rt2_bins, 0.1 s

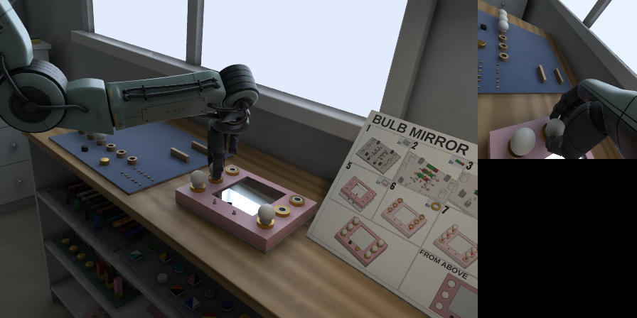R 592 -136 74, -1 0 -100, 69 72 0, 26, tips 18 32 149, 31 77 149, 8 77 150, -14 52 67. Base. Camera -21 -716 498, 69 58 -43, 67 -74 9

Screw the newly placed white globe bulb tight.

0 128 128 128 128 128 100 230 128 128 128 128 128 128 128 128 128 128 128 128 128 128 128
